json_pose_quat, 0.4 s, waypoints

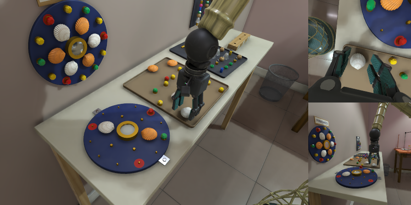R 670 -84 48, 0 1 -100, 93 -38 0, 56. Base. Camera 630 418 523, 21 -70 -69, -93 -35 6
{"arm": {"position": [0.670, -0.084, 0.048], "rotation": [0.003, -0.829, -0.559, -0.001], "gripper": 0.056}, "base": [0.000, 0.000, 0.000]}

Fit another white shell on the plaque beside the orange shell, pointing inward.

{"arm": {"position": [0.670, -0.083, 0.028], "gripper": 0.053}}
